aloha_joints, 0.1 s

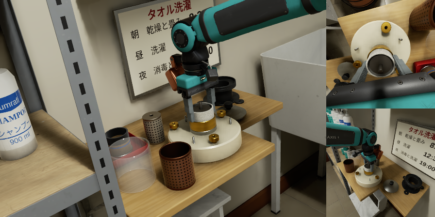R joints -6 6 101 0 73 10, 704 65 104, 0 0 -100, 7 100 0, 68. Camera 59 667 518, 74 -54 -40, -64 -75 -16
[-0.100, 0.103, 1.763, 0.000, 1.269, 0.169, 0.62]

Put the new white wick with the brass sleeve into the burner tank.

[-0.099, 0.105, 1.769, 0.000, 1.262, 0.168, 0.78]
